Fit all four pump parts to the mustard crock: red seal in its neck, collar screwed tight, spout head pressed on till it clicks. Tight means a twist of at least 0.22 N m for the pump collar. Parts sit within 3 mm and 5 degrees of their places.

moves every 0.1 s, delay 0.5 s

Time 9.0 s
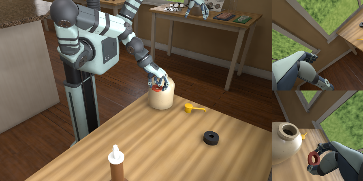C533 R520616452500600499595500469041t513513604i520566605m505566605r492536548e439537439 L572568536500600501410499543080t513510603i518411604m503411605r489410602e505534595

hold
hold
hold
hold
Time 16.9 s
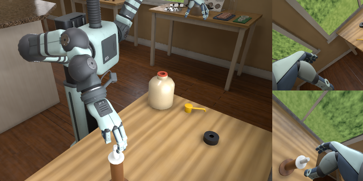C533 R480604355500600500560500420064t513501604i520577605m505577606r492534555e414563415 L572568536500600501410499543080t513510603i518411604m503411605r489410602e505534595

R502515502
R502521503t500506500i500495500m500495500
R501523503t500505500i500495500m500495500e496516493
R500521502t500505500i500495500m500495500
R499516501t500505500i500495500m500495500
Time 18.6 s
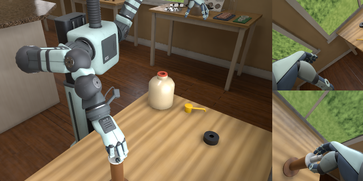C533 R481618355500600500560500420028t513518604i520559605m505557606r492534555e411571412 L572568536500600501410499543080t513510603i518411604m503411605r489410602e505534595

Rt500504500i500494500m500499499
Rt500499500i500494500
hold
Rt500507498i499497498m500495498
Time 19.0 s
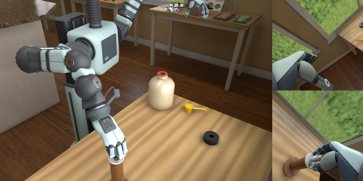C533 R481618355500600500560500420017t513522604i520553605m505550606r492534555e411571412 L572568536500600501410499543080t513510603i518411604m503411605r489410602e505534595

Rt501512497i498496498m500494498r500500498
Rt501513497m500494498
Rr500500497
Ri499495498
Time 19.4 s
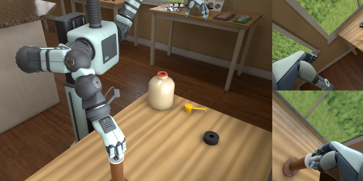C533 R481618355500600500560500420012t513523605i521547606m505549605r492534555e411571412 L572568536500600501410499543080t513510603i518411604m503411605r489410602e505534595

Rr500500498
R499497502r500500498
R499492502
R499484502500498500500t500510497r500500498
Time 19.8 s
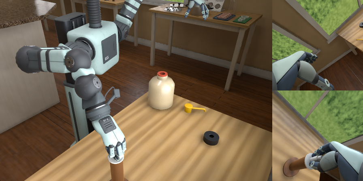C533 R481618355500600500560500420010t513524604i520547606m505548605r492534554e411571412 L572568536500600501410499543080t513510603i518411604m503411605r489410602e505534595

R499469502500496500500
R499455502500495500500r500500498
R500442502500493500500
R500437502500492500500
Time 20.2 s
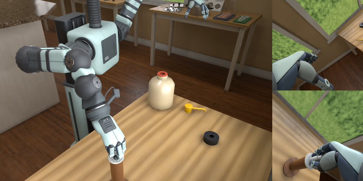C533 R481618355500600500560500420010t513525604i520547606m505548605r492534551e411570412 L572568536500600501410499543080t513510603i518411604m503411605r489410602e505534595

R500441504500493500500t501511497r500501499
R502450508500494500500t501512497m499493497r500501499
R508466524500494500500t501513497i498494498
R515479542500493500500t501514496i498493497r500501499
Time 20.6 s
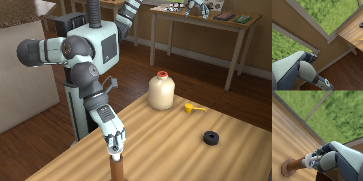C533 R481604355500600500565500424010t513525604i520547606m505548605r492534549e416561416 L572568536500600501410499543080t513510603i518411604m503411605r489410602e505534595

R519487555500493500500m500493497
R521490562500492500500r500501499
R523493564500492500500r500501499
R525494565500492500500
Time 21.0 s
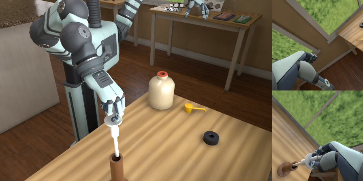C533 R482581357500600500572500431010t513525604i520547606m505548605r492535548e425549423 L572568536500600501410499543080t513510603i518411604m503411605r489410602e505534595

R525495565500492500500
R524496564501491500500
R524497565501491500500
R524498564501492500500
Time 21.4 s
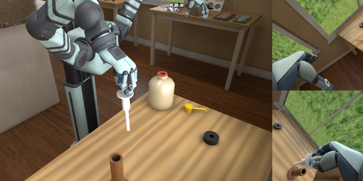C533 R489576377500600500579500438009t513525604i520547605m505548605r492535547e419547425 L572568536500600501410499543080t513510603i518411604m503411605r489410602e505534595

R524498564500492500500
R524498564500491500500
R524499565501491500500
R524500564501491500500
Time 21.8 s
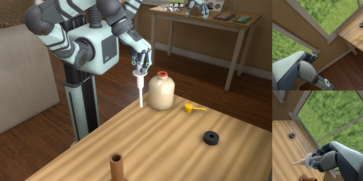C533 R502574407500600500586500450009t513525604i520547605m505548606r492536547e420543430 L572568536500600501410499543080t513510603i518411604m503411605r489410602e505534595

R523500563500492500500e529490518
R523501562500492500500e532493518
R521502556501493500500
R517503547501493500500
